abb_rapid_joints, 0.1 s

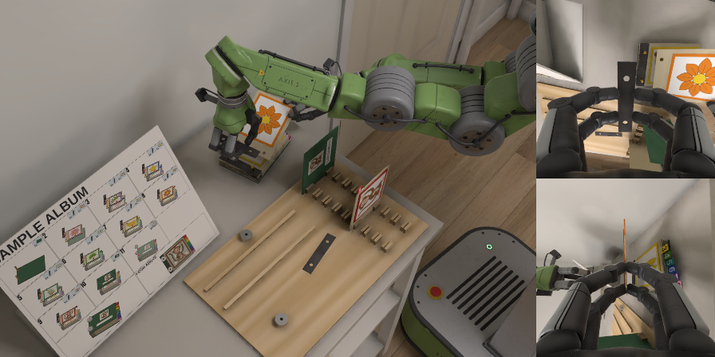R joints -43 41 -21 71 63 -30 113, 554 375 109, 41 88 -23, 16 -32 -93, 0, tips 19 -5 145, 18 6 146, -18 6 145, -18 -5 145. L joints 41 34 55 18 50 -135 119, 510 569 156, -1 0 -100, 33 -94 0, 16, tips 18 16 130, 18 -16 130, -18 -16 130, -18 16 130. Torso joints 684. Base. Camera -231 1064 1236, 47 -37 -80, -63 -78 -1
T_ROB_R: MoveAbsJ [-43.4,41.2,-21.3,71.3,63.4,-29.9,113.1], vmax, fine, tool0;
T_ROB_R: g_MoveTo 0.0;
T_ROB_R: Set_thumb [18.6,-4.7,145.1];
T_ROB_R: Set_index [18.4,6.1,145.6];
T_ROB_R: Set_middle [-18.4,6.4,145.4];
T_ROB_R: Set_ring [-18.4,-4.5,144.9];
T_ROB_L: MoveAbsJ [40.6,33.6,54.7,17.6,49.7,-134.6,118.7], vmax, fine, tool0;
T_ROB_L: g_MoveTo 16.3;
T_ROB_L: Set_thumb [18.4,16.4,130.1];
T_ROB_L: Set_index [18.4,-15.9,130.2];
T_ROB_L: Set_middle [-18.4,-15.9,130.1];
T_ROB_L: Set_ring [-18.4,16.5,130.2];
Set_torso [683.7];
Set_base [0.0,0.0,0.0];

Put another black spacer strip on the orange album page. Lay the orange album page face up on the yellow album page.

T_ROB_R: MoveAbsJ [-44.6,42.2,-21.6,69.1,62.1,-25.6,114.9], vmax, fine, tool0;
T_ROB_R: Set_thumb [18.5,24.9,123.5];
T_ROB_R: Set_index [18.4,-36.5,110.4];
T_ROB_R: Set_middle [-18.4,-35.6,111.2];
T_ROB_R: Set_ring [-18.4,34.5,113.9];
T_ROB_L: g_MoveTo 1.5;
T_ROB_L: Set_thumb [18.4,12.3,127.8];
T_ROB_L: Set_index [18.4,-9.1,127.2];
T_ROB_L: Set_middle [-18.4,-9.0,127.0];
T_ROB_L: Set_ring [-18.4,9.5,126.9];
Set_base [0.1,0.1,0.0];
